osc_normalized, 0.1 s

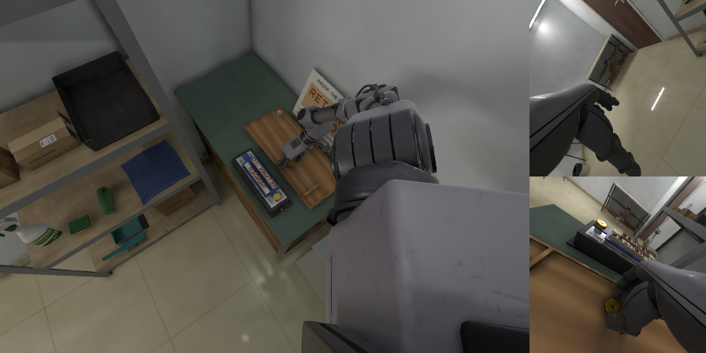R 108 -557 812, 1 0 -100, 85 53 1, 34, tips 15 22 124, 23 71 125, 5 72 126, -11 40 66, -27 38 59. L 276 281 933, -1 34 -94, -92 -37 -13, 96, tips 15 12 123, 26 -105 124, 5 -106 125, -16 -106 122, -40 -102 103. Base. Head -83 66. Camera 167 -59 1751, 5 -40 -91, -99 -12 0

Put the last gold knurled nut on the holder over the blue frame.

[0.000, -0.001, -0.020, 0.000, 0.000, 0.000, 0.45, 0.000, 0.009, 0.000, 0.000, -0.012, 0.000, 0.000, -0.010, 0.003, 0.000, 0.000, 0.000, 0.000, 0.000, 0.000, 0.000, 0.000, 0.000, 0.000, 0.000, 0.000, -1.00, 0.000, 0.000, 0.000, 0.000, 0.000, 0.000, 0.000, 0.000, 0.000, 0.000, 0.000, 0.000, 0.000, 0.000, 0.000, 0.000, 0.000, 0.000, 0.000, 0.000]
